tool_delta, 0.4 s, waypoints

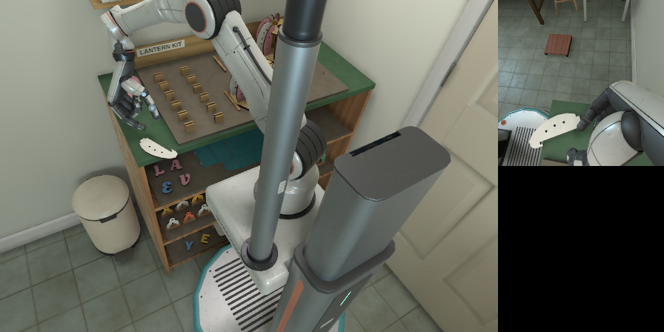R -278 767 845, 65 71 -27, -76 59 -28, 20, tips 21 38 176, 22 96 178, 9 61 105, -14 57 94, -30 56 85. Base. Camera 1699, 5 75 65, 100 -7 0

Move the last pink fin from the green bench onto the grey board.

R463501478505516564501t500499500i500500500m500501500r500500499l500500500 B500500500
